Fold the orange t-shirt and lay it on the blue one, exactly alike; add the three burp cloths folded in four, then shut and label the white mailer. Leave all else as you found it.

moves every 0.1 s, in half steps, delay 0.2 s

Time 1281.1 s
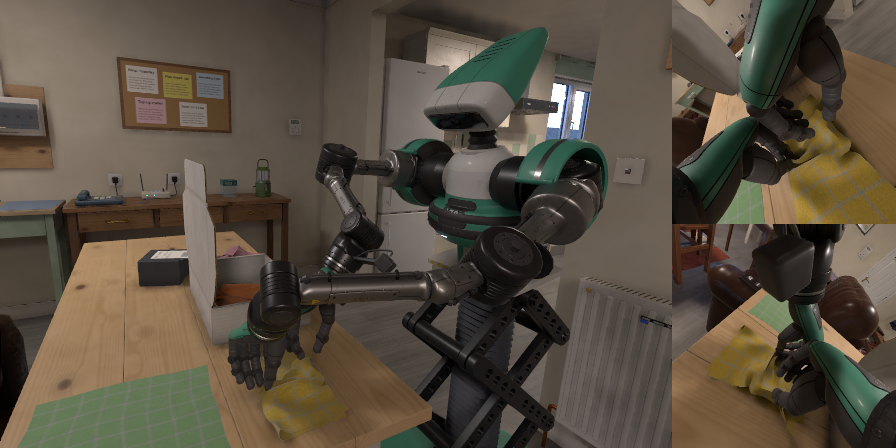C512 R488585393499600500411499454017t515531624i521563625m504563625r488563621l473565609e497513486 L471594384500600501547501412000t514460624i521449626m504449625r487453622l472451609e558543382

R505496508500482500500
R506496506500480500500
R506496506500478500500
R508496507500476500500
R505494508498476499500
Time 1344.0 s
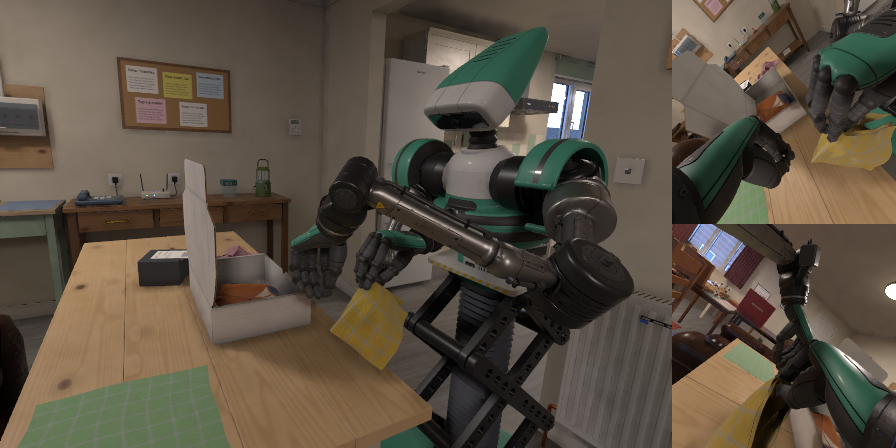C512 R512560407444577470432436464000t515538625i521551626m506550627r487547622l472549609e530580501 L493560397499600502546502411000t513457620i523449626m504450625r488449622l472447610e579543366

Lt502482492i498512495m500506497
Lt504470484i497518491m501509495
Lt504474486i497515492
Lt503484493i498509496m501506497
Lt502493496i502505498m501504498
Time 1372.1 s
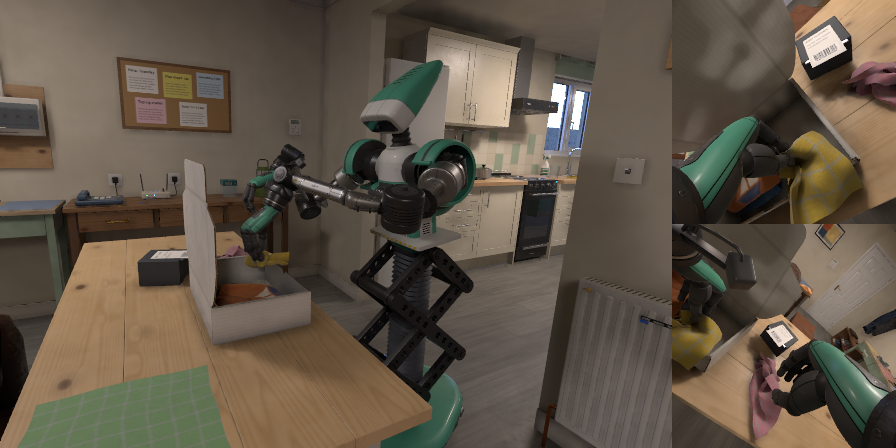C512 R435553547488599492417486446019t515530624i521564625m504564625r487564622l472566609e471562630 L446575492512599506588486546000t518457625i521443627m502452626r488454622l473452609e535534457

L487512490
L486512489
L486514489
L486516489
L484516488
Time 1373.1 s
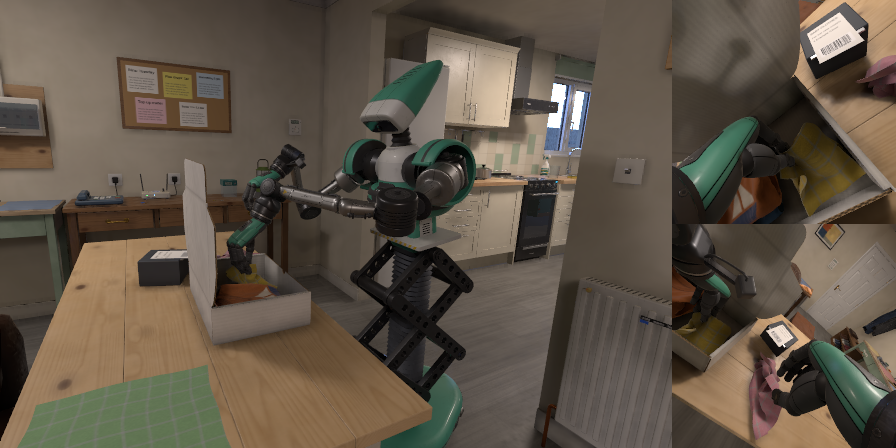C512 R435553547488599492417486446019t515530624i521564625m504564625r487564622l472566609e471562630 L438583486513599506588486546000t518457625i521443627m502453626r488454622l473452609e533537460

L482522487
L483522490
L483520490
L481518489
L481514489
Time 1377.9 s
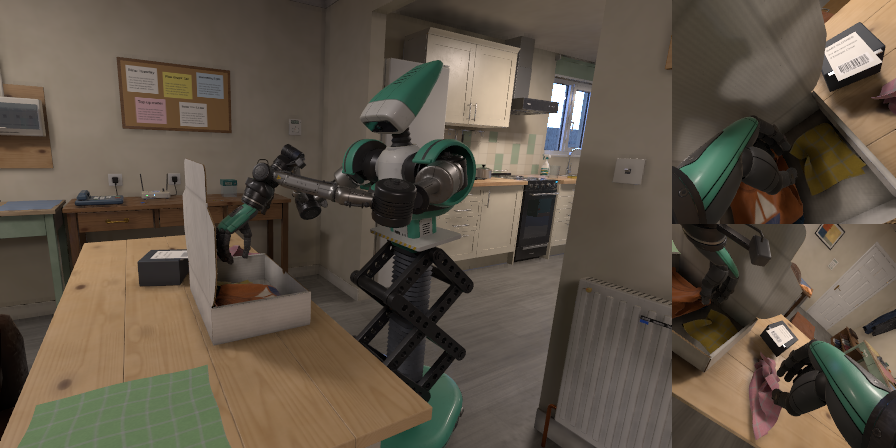C512 R435553547488599492417486446019t515530624i521564625m504564625r487564622l472566609e470562630 L434572480510599506588488546027t515474624i521432625m504432625r488432622l473430609e531532460

L498536499495500509500
L500536500495500509500
L503536499497500510500
L503538499
L500538500498500503500
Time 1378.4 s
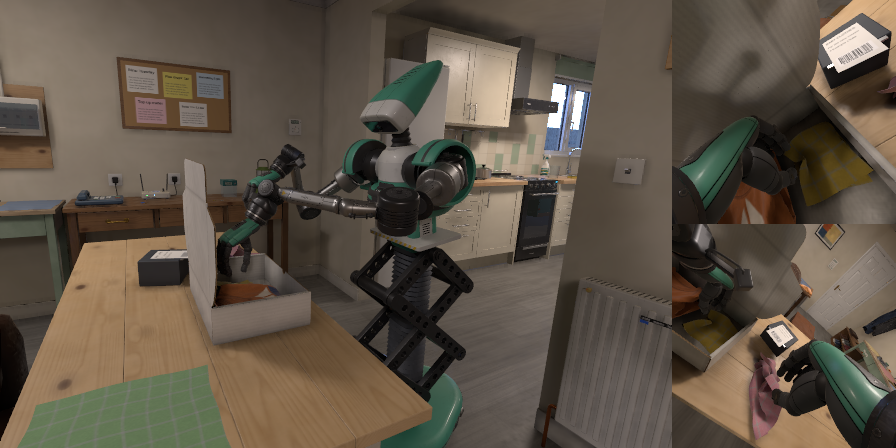C512 R435553547488599492417486446019t515530624i521564625m504564625r487564622l472566609e470562630 L433582480502600501588497547027t515474624i521432625m504432625r488432622l473430609e534537459

L499534502
L501530503e502506501
L502526501
L501522498
L500514500
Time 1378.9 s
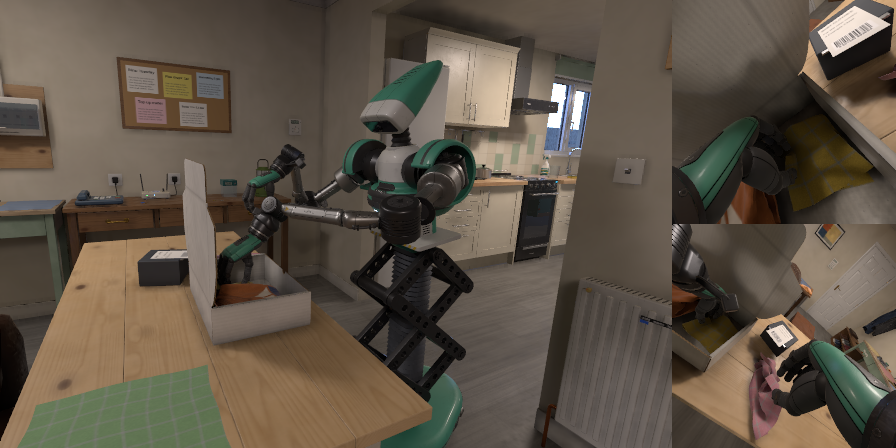C512 R435553547488599492417486446019t515530624i521564625m504564625r487564622l472566609e470562630 L433591480499600500589501546027t515474624i521432625m504432625r488432622l473430609e535541460

L500504500499500502500
hold
hold
Lt500503500i500497500m500497500r500497500l500497500
Lt500508500i500492500m500492500r500491500l500491500
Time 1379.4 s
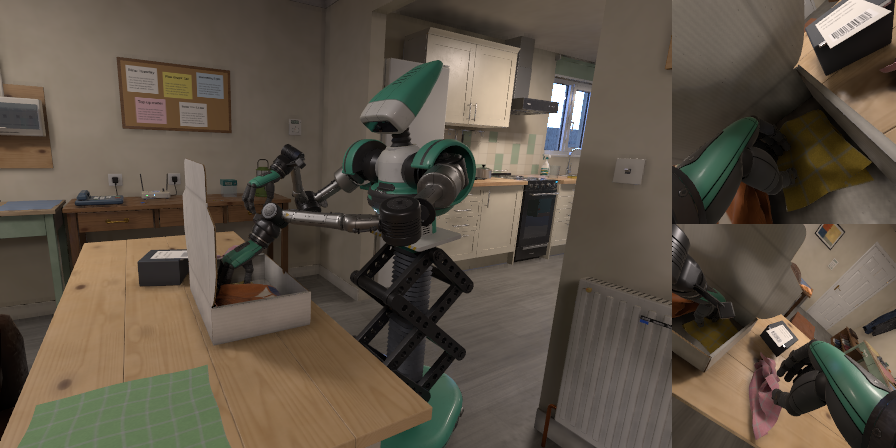C512 R435553547488599492417486446019t515530624i521564625m504564625r487564622l472566609e470562630 L433595480498600499589502546027t515474624i521432625m504432625r488432622l473430609e535542460

Lt500514500i500486500m500486500r500488500l500486500
Lr500488500
hold
Ll500498500
hold
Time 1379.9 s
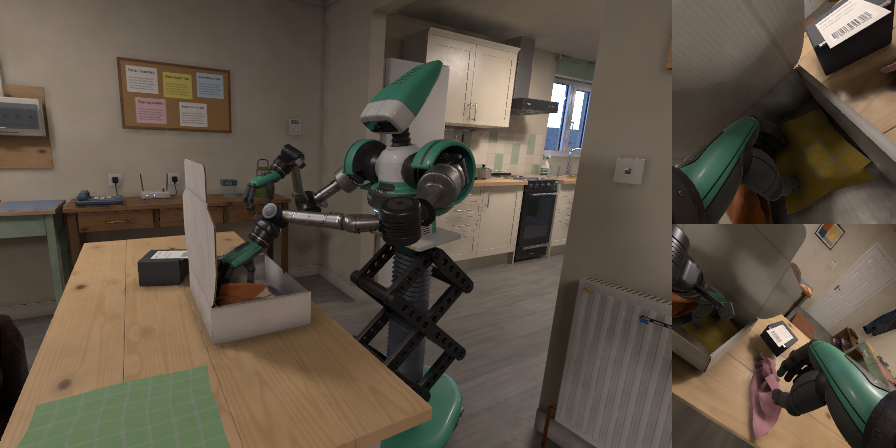C512 R435553547488599492417486446019t515530624i521564625m504564625r487564622l472566609e470562630 L433595480498600499589502546051t515486625i521420625m504420625r487421622l473417609e536542460

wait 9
L500498500
L500496500
L500494500
L500488500
L500478500
L500462500
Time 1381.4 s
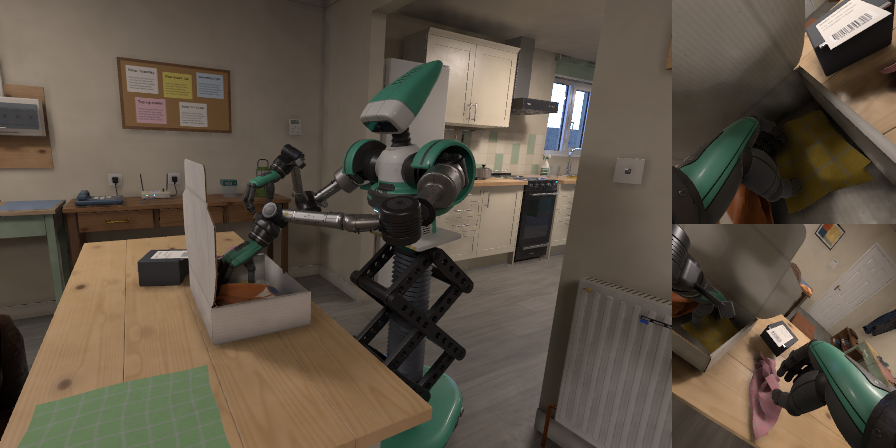C512 R435553547488599492417486446019t515530624i521564625m504564625r487564622l472566609e470562630 L433594480498600499589502546056t515489624i521418625m504418625r487417622l473415609e535542460

L500450500
L502442501
L500436500
L500436500e495468492
L500444500
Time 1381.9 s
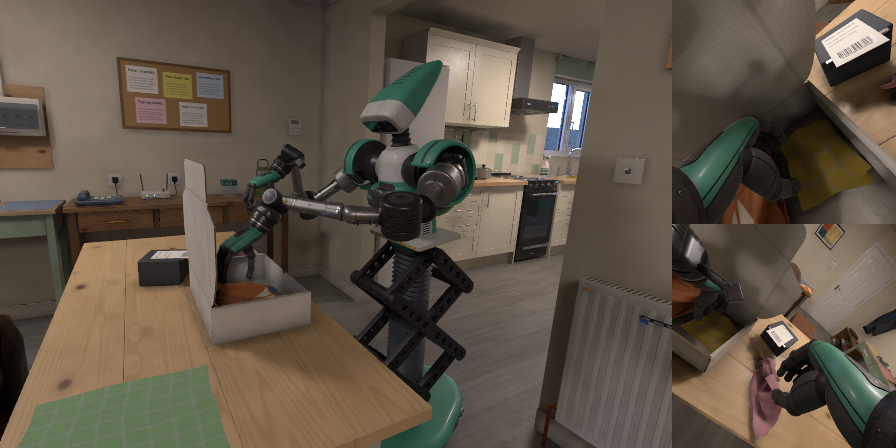C512 R435553547488599492417486446019t515530624i521564625m504564625r487564622l472566609e470562630 L433583480498600499589502546056t515489624i521418625m504418625r487417622l473415609e535538459

L500466500
hold
L500498500
hold
R498500499t500497500i500503500m500503500r500503500l500503500 L502496501t500496500i500503500m500503500r500503500l500504500
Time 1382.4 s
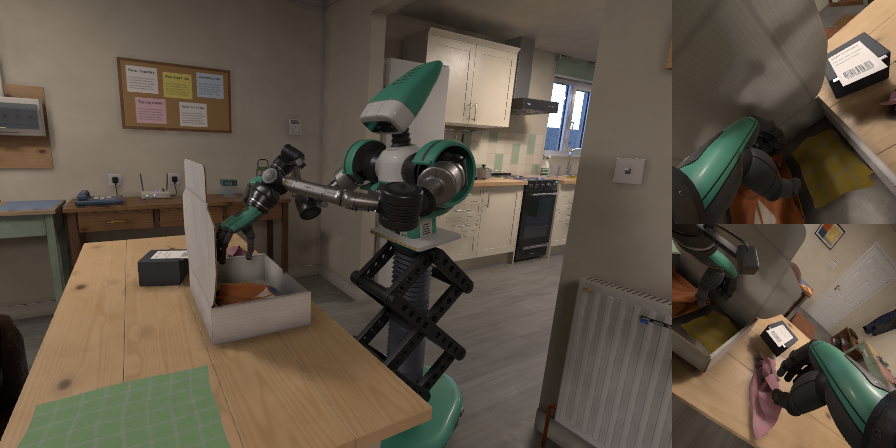C512 R435553547488599492417486446019t515530624i521564625m504564625r487564622l472566609e470562630 L433572480498600499589502546056t515489624i521418625m504418625r487417622l473415609e534533458

R490508494502504497500t500494500i500506500m500506500r500506500l500507500 L511486505t500491500i500508500m500508500r500508500l500509500
R478516489504506493500m500506500 L522474511t500488500i500512500m500512500r500512500l500511500
R470522484506508490500 L528466515t501491499i500504500m500502500r500506500l500504500
R466524482506508490500 L530462516t501500500i500501500m500501500r500501500l500502500
R468522483505508491500 L528464515t500498500i500503500m500503500r500502500l500502500
R473518486504508493500 L525468513t501490498i500508499m500505499r500503500
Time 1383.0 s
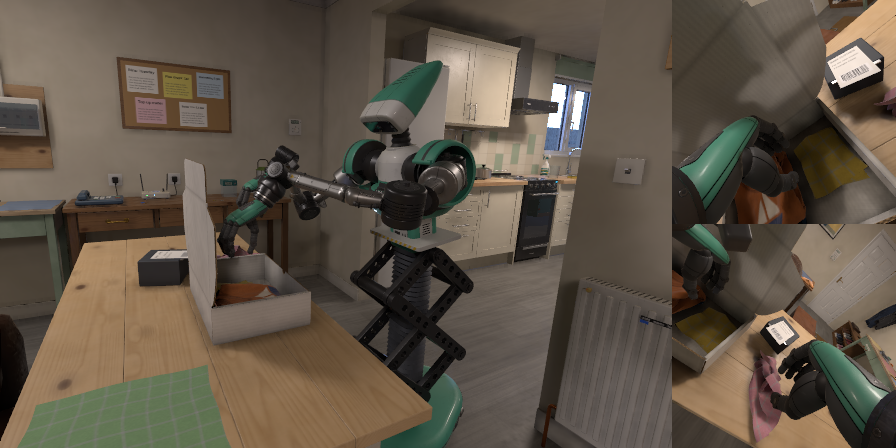C512 R431557545493600495414492449030t515524624i521569625m504570625r487570622l472572609e469562626 L437567482498600499589502546036t515478624i521428625m504427625r487427622l473425609e536532456

R485510493 L514480508t500499500i500502500m500502500r500502500
R497502498501502498500 L505494503t500496500i500502500m500501500r500502500
Lt499504501i500498500r500501500
hold
Lm500501500 B500499500
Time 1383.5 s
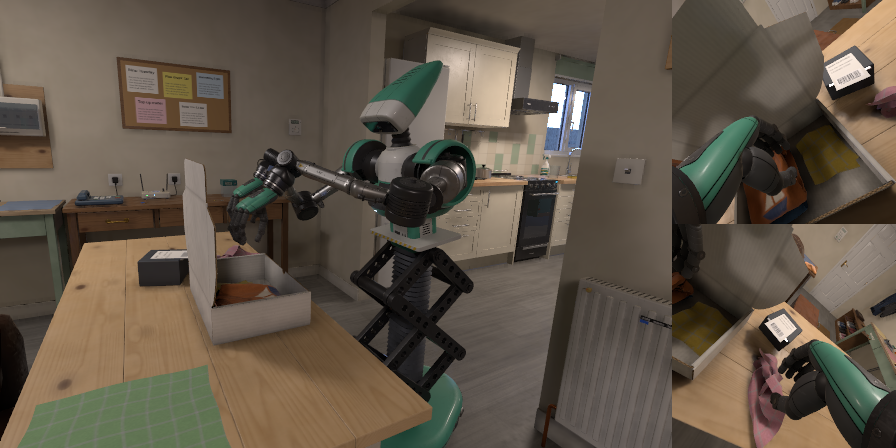C512 R426561542499600499411498454031t515524624i521570625m504570625r487570622l472573609e467561621 L442561484498600499589502546030t515475624i521430625m504429625r487429622l472427609e538530454

R500500500 B500493500
B500481500
L497498505 B500467499
B500456499
B500450499
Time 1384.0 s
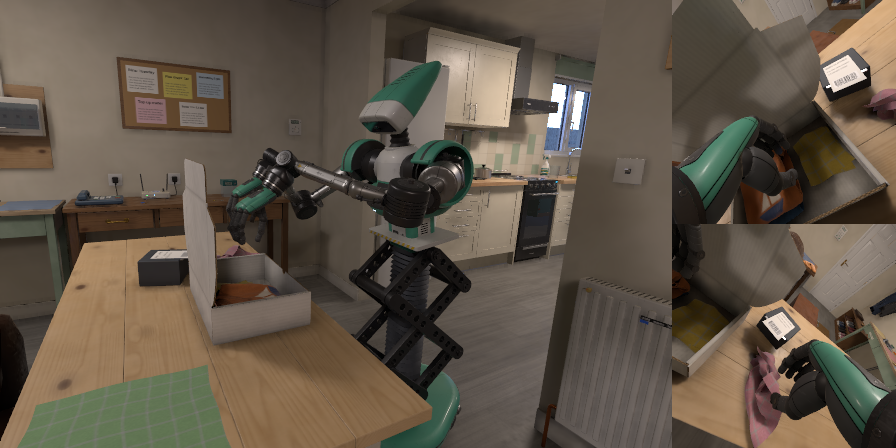C512 R424561545499600500411499454031t515524624i521570625m504570625r487570622l472573609e466561624 L440561488498600500589502546031t515476624i521430625m504430625r487430622l472427609e536530457

B500448500
B500450500
B500456499
B500466499
B500478500
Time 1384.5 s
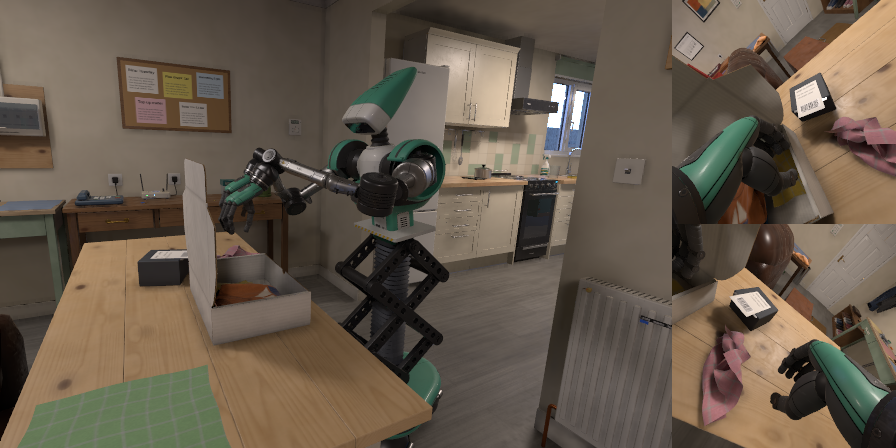C512 R410561571499600499411499454031t515524624i521570625m504570625r487570622l472573609e454561648 L426561514498600499589502546031t515476624i521430625m504430625r487430622l472427609e524530481

B500490500
hold
hold
hold
hold
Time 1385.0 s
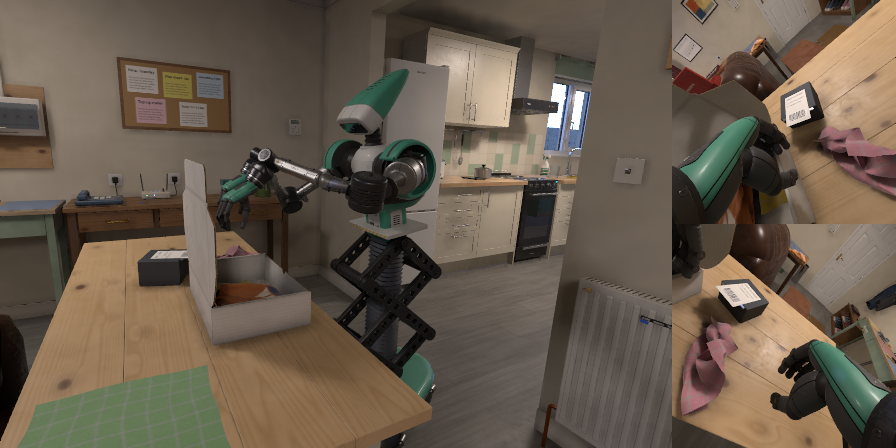C512 R407561578499600499411499454031t515524624i521570625m504570625r487570622l472573609e449561657 L423561520498600499589502546031t515476624i521430625m504430625r487430622l472427609e518530490

hold
hold
hold
hold
hold
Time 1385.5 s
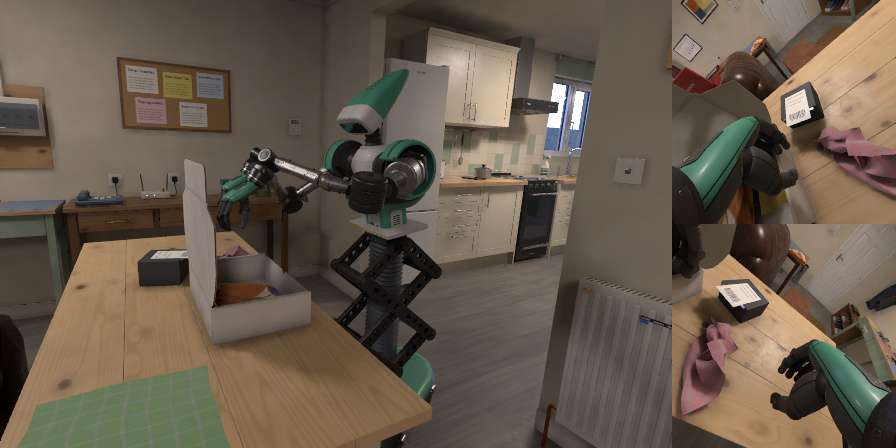C512 R407561578499600499411499454031t515524624i521570625m504570625r487570622l472573609e449561657 L422561521498600499589502546031t515476624i521430625m504430625r487430622l472427609e518530490

R501502505 L501500510497502505500
R501504510 L505502519495506511500
R502504513498500499500 L508506526495508516500
R502504513 L507506527494510517500
R502504513 L505510526491510518500
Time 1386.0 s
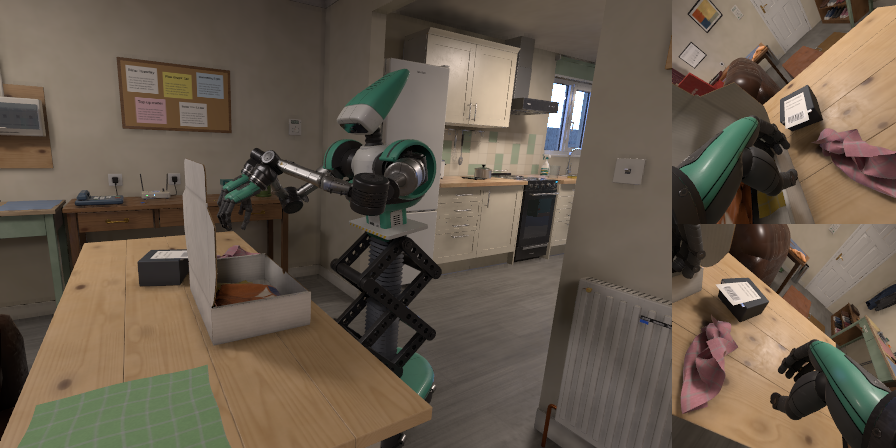C512 R407562580499600499411499454031t515524624i521570625m504570625r487570622l472573609e449562658 L423561523493600497590508543031t515476624i521430625m504430625r487430622l472427609e519530490

R503506514498500499500 L505510526491510518500
R502506515 L506514529492510521500
R502506515498498499500 L506514529492512521500
R504506516 L506516529491512523500
R504508516498500499500 L504518528490512524500
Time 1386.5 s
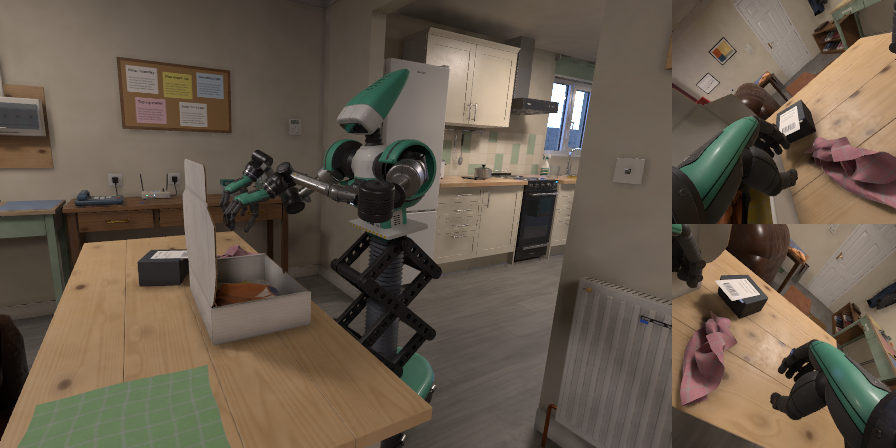C512 R407563583500600497411498454031t515524624i521570625m504570625r487570622l472573609e451563663 L424564530474596491590528534031t515476624i521430625m504430625r487430622l472427609e524535488

R504508516 L503522525493512524500
R504506516498500499500 L502524524494514525500
R501506517 L502524524496514526500e522524499
R501508517498500499500 L502528524496514526500e521526501
R504508516498500499500 L500530523496514526500e523532505
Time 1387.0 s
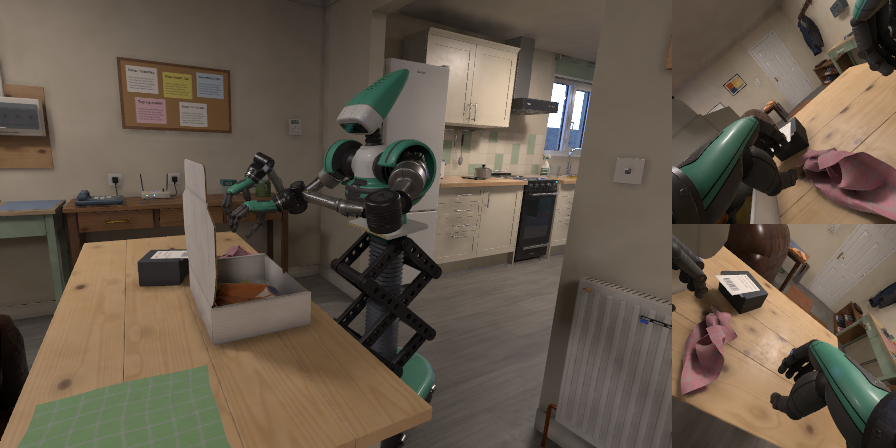C512 R408565588500600496411498454031t515524624i521570625m504570625r487570622l472573609e454564668 L424569537452587489584550520031t515476624i521430625m504430625r487430622l472427609e529542488

R504506516498500499500 L501534522496512526500e523536509
R503506514498500499500 L500534519496512526500
R504508512498500499500 L500534516495512523500
R505506510498500499500 L500534512496512521500
R506506506 L499534509496510521500
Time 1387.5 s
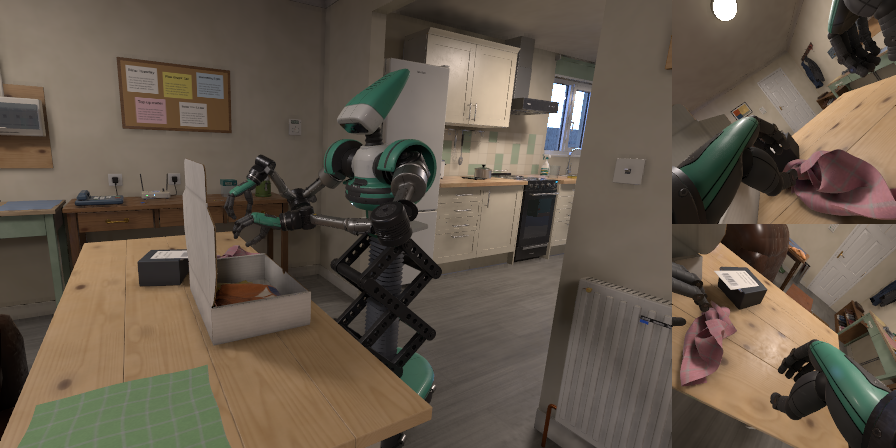C512 R409567592501600494411498454031t515524624i521570625m504570625r487570622l472573609e457565673 L423578543431572493572569508031t515476624i521430625m504430625r487430622l472427609e535550489

R505506503 L497534505499508518500
R505506503 L493532503499506513500
R505504503 L491530499500506512500e500516512
R505504503 L490528497500504512500e497512510
L495516497e499510506
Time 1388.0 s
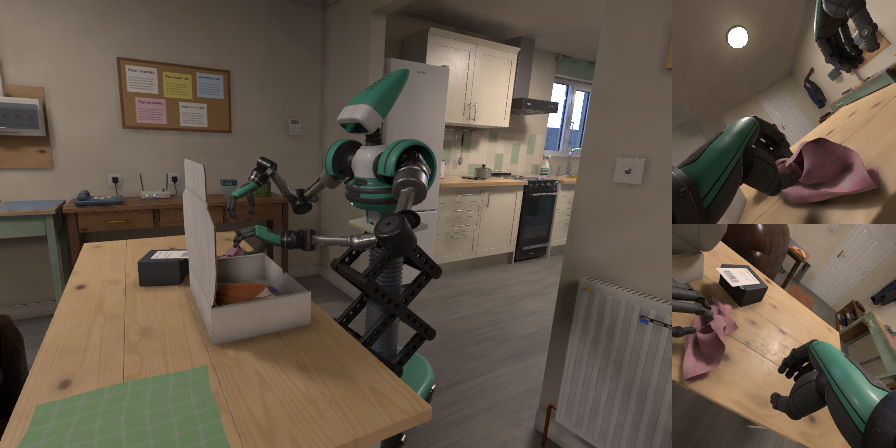C512 R411569593502600493411498454031t515524624i521570625m504570625r487570622l472573609e459566675 L422586545420561498561580501031t515476624i521430625m504430625r487430622l472427609e539559493

hold
L500498500
hold
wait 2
L496498500
L491498499
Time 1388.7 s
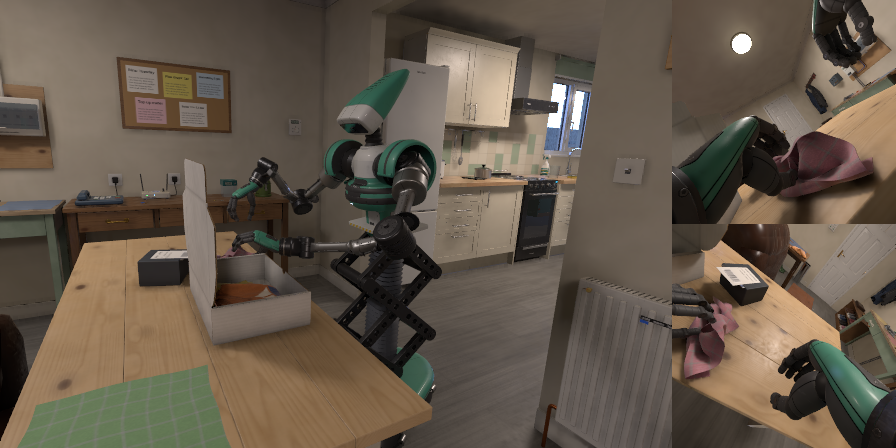C512 R411570594502600493411498454031t515524624i521570625m504570625r487570622l472573609e459566676 L420589545418557499557582501031t515476624i521430625m504430625r487430622l472427609e539561494

L488498497
L486496496
L483496497
L482498499
L482498499
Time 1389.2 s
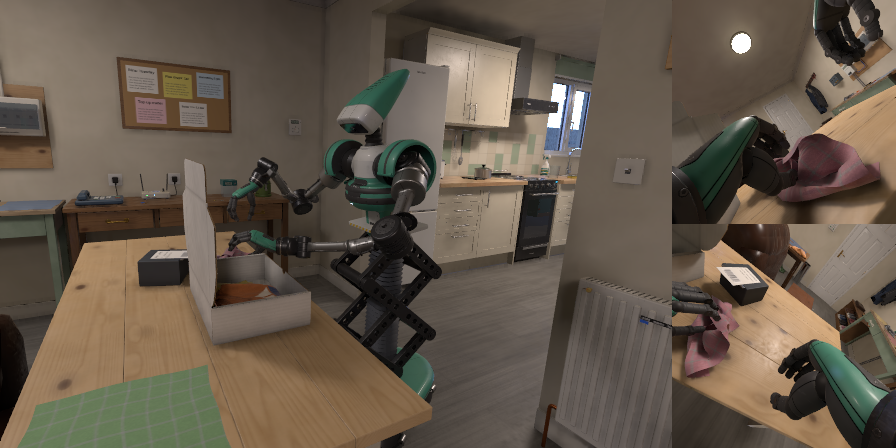C512 R411570594502600493411498454031t515524624i521570625m504570625r487570622l472573609e459566676 L417589544418557499557582501031t515476624i521430625m504430625r487430622l472427609e537561495

L483496497
L484496500
L484498500
L487500499
L491500499
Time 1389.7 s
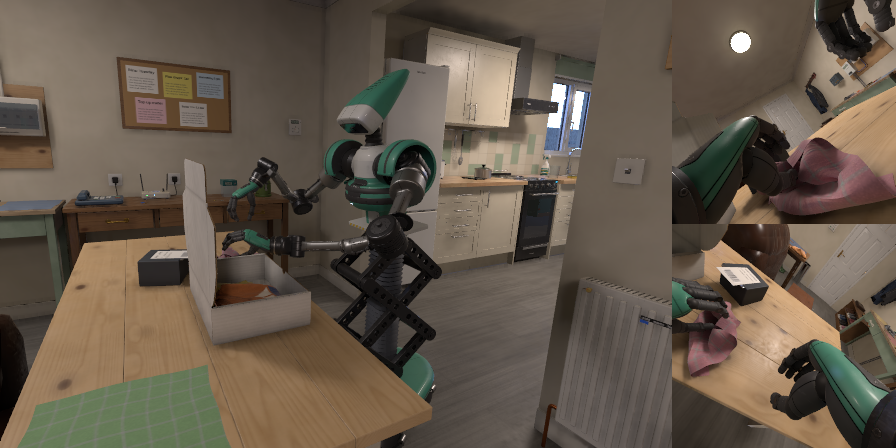C512 R411570594502600493411498454031t515524624i521570625m504570625r487570622l472573609e459566676 L412588544418557499557582501031t515476624i521430625m504430625r487430622l472427609e534561496

L496500500
hold
L500498500
hold
hold
hold
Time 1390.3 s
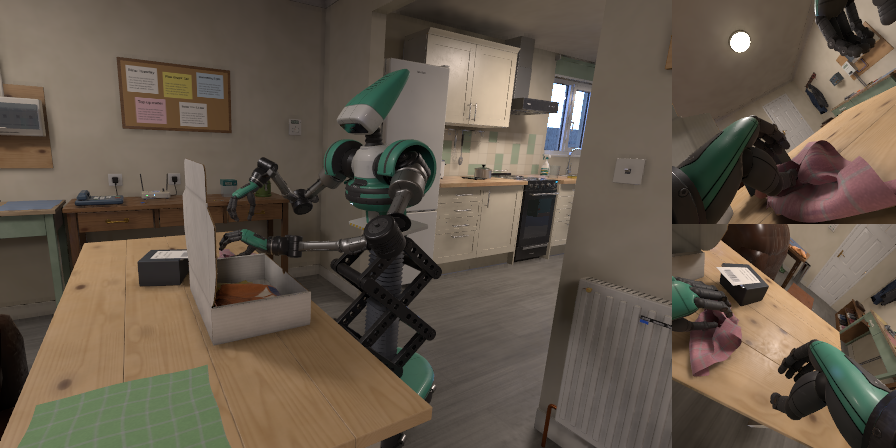C512 R411570594502600493411498454031t515524624i521570625m504570625r487570622l472573609e459566676 L411588544418557499557582501031t515476624i521430625m504430625r487430622l472427609e532561497

L500498500i500499500r500501500l500501500
L503488499500498493500t500496500i500503500m500504500r500504500l500505500
L505478499499496486500
L505472499500496484500l500503500
L504474500501494482500i499500500m500501500r500503500l500503500
L502480501502494478500t501490497i500504499m500502499r500504500l500504500e481464486
L499486502503494476500t500499500i500499500m501500500r500501500l500501500e476464490
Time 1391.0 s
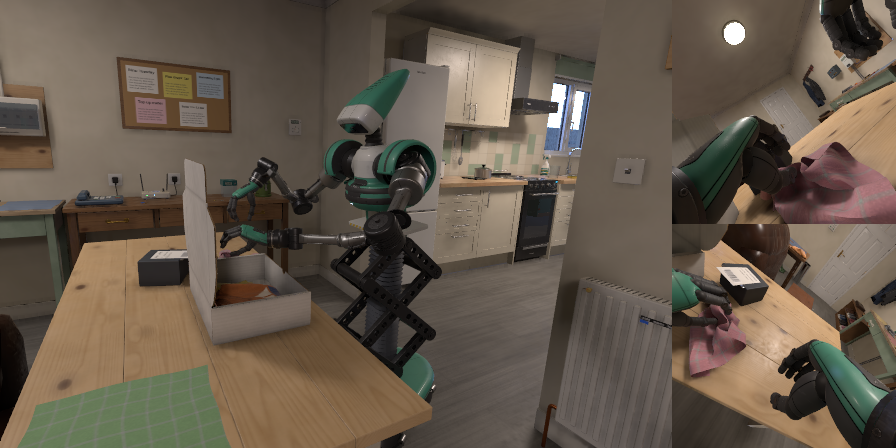C512 R411570594502600493411498454031t515524624i521570625m504570625r487570622l472573609e459566676 L412585544423564497564577502025t515473624i521432625m504434625r488433622l472432609e532558495

L495490501505492477500t501493498i500503499m500502499r500498500l500498500e472470497
L492494505506490475500t501489497i500506499m500504499
L489494507504488474500t500503501i500498501m500499501
L487492511505488473500t500499500i500500501m500500501
L486494512507490474500t499510503i500497501m500497501
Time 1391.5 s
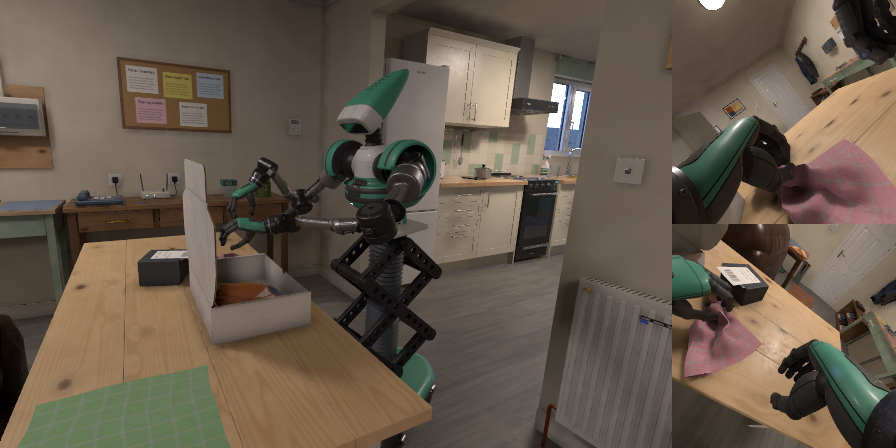C512 R411570594502600493411498454031t515524624i521570625m504570625r487570622l472573609e459566676 L411582544439579495578561510014t516465622i521436624m504436624r487434622l472432609e525549493

L484494511507490474500m500499500
L484496511505488473500
L484496511505488473500
L485496510507488474500e458474526
L487496506507490474500
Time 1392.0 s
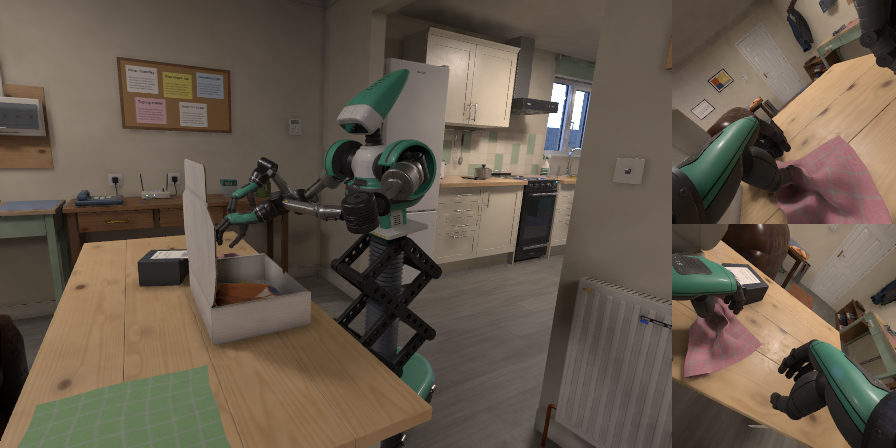C512 R411570594502600493411498454031t515524624i521570625m504570625r487570622l472573609e459566676 L408581547462592494590539521022t515471624i521434625m504434625r487433622l472432609e514544499

L488500504507490476500
L491506504509490477500
L492510502509490477500
L493514500510490480500
L496518500506492487500
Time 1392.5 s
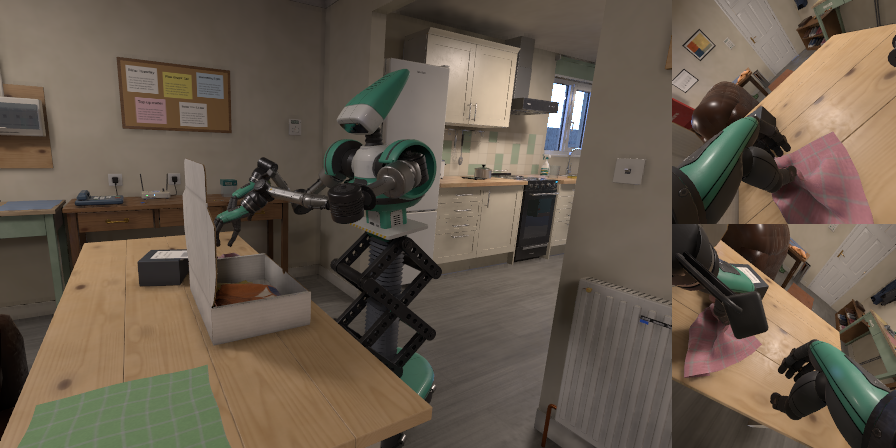C512 R411570594502600493411498454031t515524624i521570625m504570625r487570622l472573609e459566676 L406582549485599498594515532022t515472625i521434625m504434625r487433622l472432609e504539506

L498520499504496493500
L500522500502498497500
L500520500
L500514500
hold
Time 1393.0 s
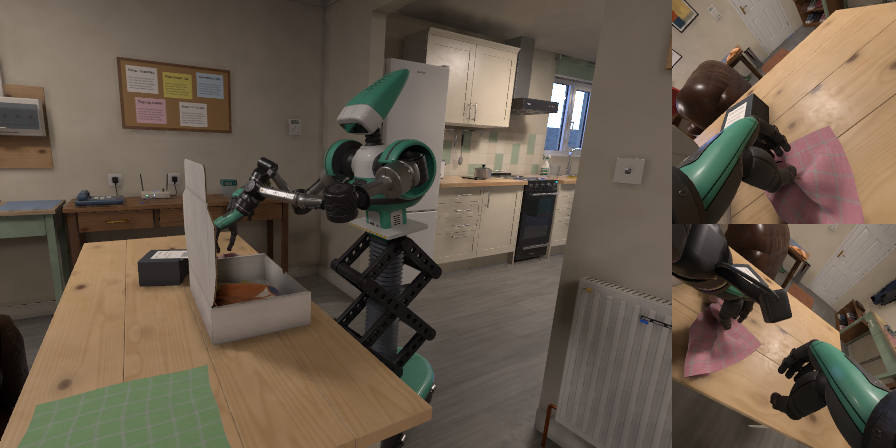C512 R411570594502600493411498454031t515524624i521570625m504570625r487570622l472573609e459566676 L405587549497600503593502538022t515472625i521434625m504434625r487433622l472432609e501540510

hold
hold
R493502496500502500500t500501500i500499500m500499500r500499500l500499500 L505484496t500504500i500497500m500497500r500497500l500497500
R486504489500504500500 L508470491
R480504483500504500500 L510464487
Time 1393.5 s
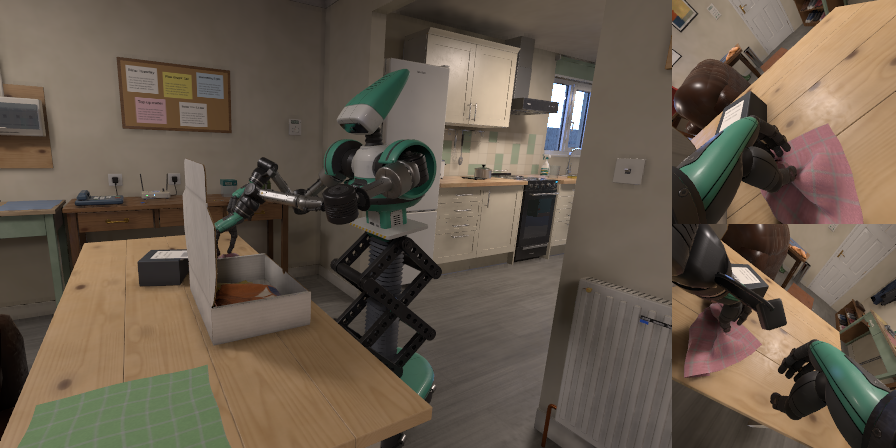C512 R411570594502600493411498454031t515524624i521570625m504570625r487570622l472573609e459566676 L405589549497600503592502538022t515472625i521434625m504434625r487433622l472432609e501541511

R478506482502504501500 L513466482
R476508481502506501500 L514466481e508480479
R476510478501506503500 L516466477
R475510476501508503500 L520470470501498498500
R475510468502510501500 L524474461
